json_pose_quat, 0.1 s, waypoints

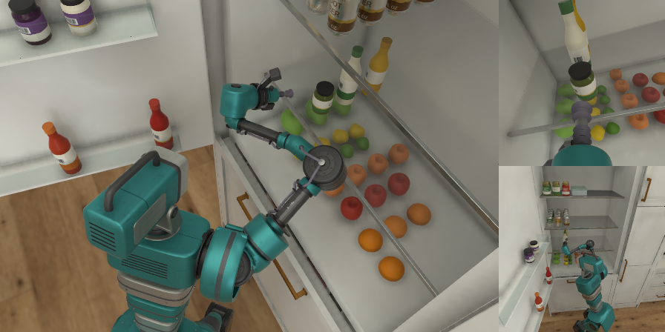R 523 -195 126, 66 -67 -35, -71 -70 0, 40. Camera -289 -322 971, 54 16 -83, 30 -95 1
{"arm": {"position": [0.523, -0.195, 0.126], "rotation": [0.219, 0.758, -0.317, 0.527], "gripper": 0.040}}

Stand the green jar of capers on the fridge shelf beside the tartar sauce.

{"arm": {"position": [0.523, -0.193, 0.128], "rotation": [0.218, 0.763, -0.318, 0.519]}}
